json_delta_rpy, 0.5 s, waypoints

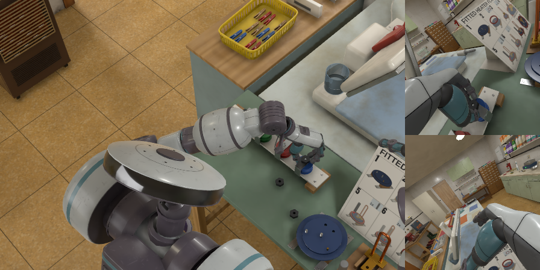R 619 -284 1386, 43 77 -47, 87 -50 -2, 119, tips 21 -14 152, 30 130 154, 6 130 155. L 688 39 890, 0 0 -100, -77 63 0, 24, tips 21 -35 153, 33 -81 154, 9 -77 154. Camera -258 -520 2547, 39 44 -81, 68 -73 -6

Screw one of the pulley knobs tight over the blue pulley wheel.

{"right": {"position": {"x": -0.6, "y": -0.3, "z": 0.3}, "thumb": {"thumb_x": -0.1, "thumb_y": 0.0, "thumb_z": 0.0}}, "left": {"position": {"x": -0.9, "y": -0.3, "z": -0.4}, "rotation": {"roll": 0.0, "pitch": 0.1, "yaw": -2.0}, "grip": 0.04, "thumb": {"thumb_x": 3.0, "thumb_y": -33.0, "thumb_z": -12.0}, "index": {"index_x": -2.0, "index_y": 15.0, "index_z": -5.0}, "middle": {"middle_x": -1.4, "middle_y": 14.2, "middle_z": -6.4}}}
